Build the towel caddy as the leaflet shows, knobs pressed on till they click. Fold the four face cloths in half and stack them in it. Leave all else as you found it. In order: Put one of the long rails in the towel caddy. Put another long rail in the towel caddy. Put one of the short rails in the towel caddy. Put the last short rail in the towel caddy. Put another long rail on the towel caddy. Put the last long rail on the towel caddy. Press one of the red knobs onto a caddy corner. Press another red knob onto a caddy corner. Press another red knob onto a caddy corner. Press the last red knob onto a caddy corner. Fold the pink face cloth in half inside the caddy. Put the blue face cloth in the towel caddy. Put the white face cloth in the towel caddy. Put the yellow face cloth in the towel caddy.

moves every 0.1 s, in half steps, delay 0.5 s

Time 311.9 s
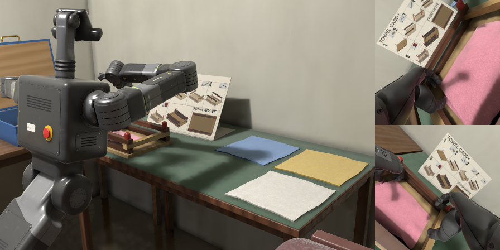C517 R439609661500600500557500582062t515509624i524585625m506585625r490540566l479539559e493560599 L407635705497598518408504461037t515479624i524427625m506427625r490460566l478461559e308579678

L501498498
L501502498
L503506497
L503508497
L501506498
L499504497
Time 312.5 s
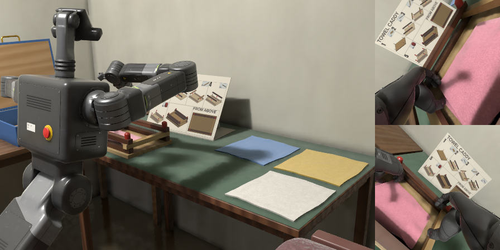C517 R439609661500600500557500582062t515509624i524585625m506585625r490540566l479539559e493560599 L407636705497598518408504461037t515479624i524427625m506427625r490460566l478461559e308579678

hold
Li500499500
L501502498
hold
hold
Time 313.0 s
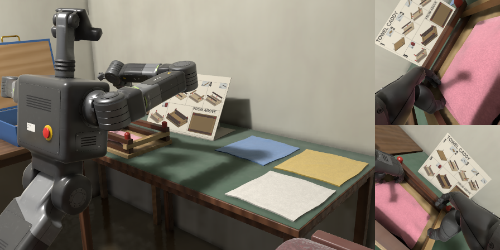C517 R439609661500600500557500582062t515509624i524585625m506585625r490540566l479539559e493560599 L407638705497598518408505461037t515479624i524428625m506427625r490460566l478461559e309579678

hold
Lm500501499
L499500497t501493499i500503500m500504499r500500499l501500499
Lt502485497i500506499m500507498r500500497l501500497
L501500498501500498500t502477494i499511498m500511497
Lt503475492i499513497m499512496r500500497
L501500498501500498500t501484496r500500497l500500498
Lt500494499m500505499l500500498
L499500497501500498500t499501501i500504500m500501501r500500497l500499498
Lt499503502i500503500m500500502r500500497l501499498
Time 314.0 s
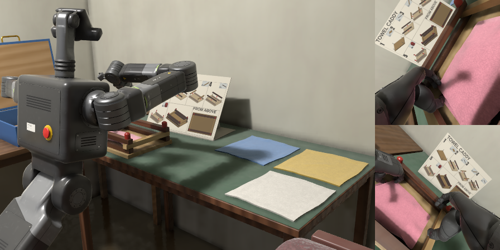C517 R439609661500600500557500582062t515509624i524585625m506585625r490540566l479539559e493560599 L407638705497598518408505461024t515471623i523431625m506432624r490460564l479461558e309579678

L501500498503500499500t499504502m500499502l500499498
L501502498503500497500t500504503i500501501r500499497l500499498
Lt500504502m501499501l500500498
L499500497501500498500t500502501i500501501m500501501l500499498
L500502500501498498500m500501501r499499499
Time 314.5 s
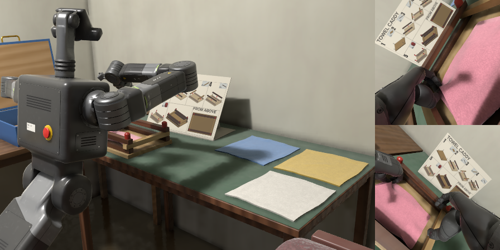C517 R439609661500600500557500582062t515509624i524585625m506585625r490540566l479539559e493560599 L407638705499598518408506461000t516456619i523440624m506442622r491460560l479460554e309579678

Lt500498500i500502500m500502500r499498500l500499500
L499502497501500498500t500497500m500502500r499498500
L499502497t501493498i500503499m500504498
L499502497503500497500t501491497i499505498m500505498
Lt501493498i499505499m500504499r500500499
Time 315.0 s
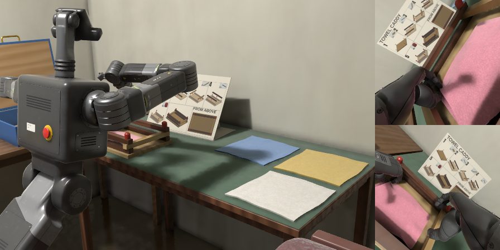C517 R439609661500600500557500582062t515509624i524585625m506585625r490540566l479539559e493560599 L408638705502598520408509461004t516460622i523442624m506442624r491459557l479459551e308579677

Lt500495498m500501500l500500499
Lt500496499i500504499
Lt500498500m500499501
Lt500499500i500502499m500498501
Lt500501500i500501500r500500501l501501501
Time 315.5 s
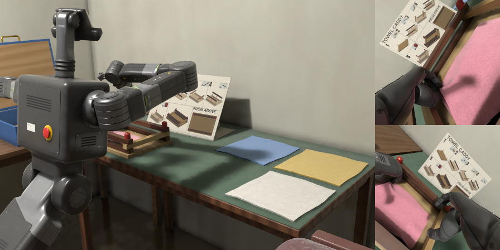C517 R439609661500600500557500582062t515509624i524585625m506585625r490540566l479539559e493560599 L408638705504598521409512461000t516458622i523443624m506447622r490457557l478458552e307579677

Lt500502500m500498501r500500502l501501502
L501500498t500503501
L501494498i500500501m500498501r500501502l501501503
L499488497t500505502i500498501m500497501r500500503l501501504
L499478496500502500500t500508501i500495500m500494501r500502506l500501503
L500470494499504502500t500504501i500498500m500497501r500501503
L502468488497510503500t500507500i501494500m500494500r500500502l500500502
L501472484497516503500t500502500i501498500m500498500r500500502
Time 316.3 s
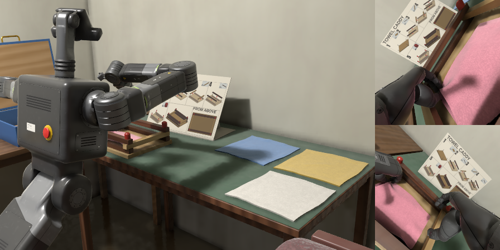C517 R439609661500600500557500582062t515509624i524585625m506585625r490540566l479539559e493560599 L408638705504598521409512461001t515460623i523443625m506445624r490458558l479459553e307579677

L501478484496518505500t500507500i500493500m500494500
L501480484496520505500t500501500i500499500m500499500r500500502l500500502
L502482482494522504500t500506500i500494500m500494500r500500502
L500482481494522504500t500501500i500499500m500498500
L500482481494520504500t500507500i500493500m500493500r500501501l500501501
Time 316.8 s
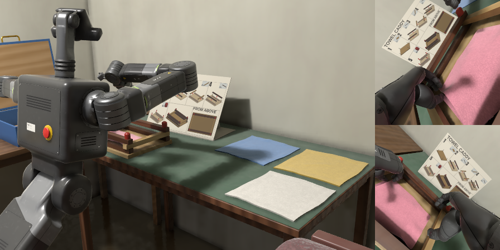C517 R439609661500600500557500582062t515509624i524585625m506585625r490540566l479539559e493560599 L408632704504598520407510466015t515468624i524438625m506438625r490459563l479460557e306578676

L500482481496520507500t500502500i500499500m500499500
L502482482496522507500t500507500i500494500m500494500
L502482482494522506500t500501500i500499500m500499500
L500484485494516504500t500505500i500495500m500495500
L499490489497512503500
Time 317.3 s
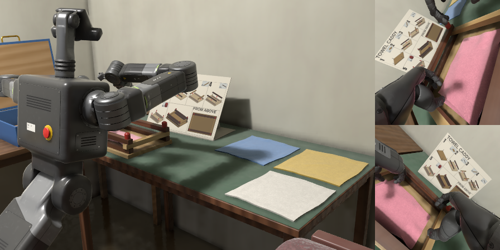C517 R439609661500600500557500582062t515509624i524585625m506585625r490540566l479539559e493560599 L408628700503599515402505483025t515473624i524433625m506433625r490459566l478460559e306577676

L501494492
hold
hold
hold
R501502498499500502500t500501500i500499500 L501498498500496500500t500499500
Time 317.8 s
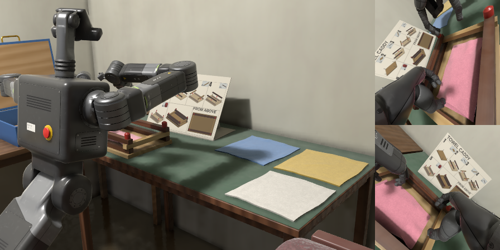C517 R439609661500600500557500582062t515509624i524585625m506585625r490540566l479539559e493560599 L408625696500599510400500500037t515479624i524427625m506427625r490460566l478461560e307576677

R502506501497498501500t501507500i499496500m500497500 L502498501499492502500t501493499i500503499m500503499r500500499l501500499
R503512503497498503500t500503500i500497500m500498500 L506500502497488503500t500497500i500502500m500502500r500499500l501500500
R504514506497496503500t500505500i500495500m500495500 L508500501496486505500t500496500i500507500m500505500r500499500
R504516506495496503500t500504500i500495500m500495500 L508502501496486505500t500497501i500503501
R505516504495496503500i500495500m500493500 L506500500496484505500t500494500i500506500m500507500
R503516503t500504500i500495500 L506500502496484505500t500496500i500505500r500501500
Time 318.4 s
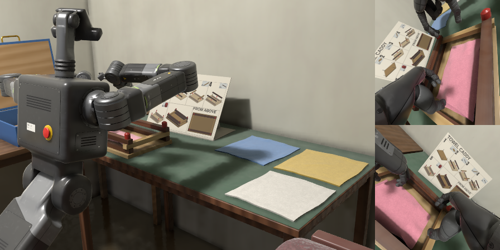C517 R439610661500600500556501583061t515509624i524585625m506585625r490540566l479539559e493560599 L408624695500600510400500500040t515481624i524425625m506425625r490460566l478461560e308576678

R504514506497498503500t500506500i500495500m500493500 L506500502496484505500t500496500i500505500m500505500
R503514505497496503500i500495500 L508500502496484505500t500496500i500505500m500505500
R503516505495496503500t500505500i500493500m500493500 L508500501496484505500i500504500
R505516504495496503500t500503500i500496500m500495500 L508500501497486503500i500502500m500501500
R505516504497496503500t500506500i500494500m500495500 L506500500497486503500t501490497i499505498m500504498r500499498l500499499
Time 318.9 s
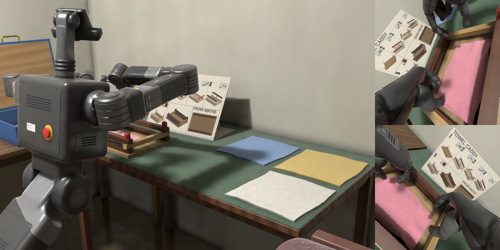C517 R440614663498600495554505584047t515516624i524577625m506578625r490540566l479539559e494563599 L409625696494600506401495487026t515473624i524432625m506432625r490459566l479461560e311577680

R505516504497498503500t500510500m500495500 L506500502496486505500t500499500i500501500m500501500r500499500l500499500
R503516505495498503500i500495500m500495500 L506502502494484504500t500493498i499504499m500504499r500500498l500500499
R503516505495496503500t500504500i500495500m500495500 L508502502494484504500t501491497i499505499m500505498r500500497l500500497
R503516505497496503500t500503500i500495500m500496500 L508504502496484505500t500501500i500499500m500500501r500500501l500501500
R505516504497496503500t500505499i499498500m500497499 L508504501496486505500t499506502i501496501m500497501
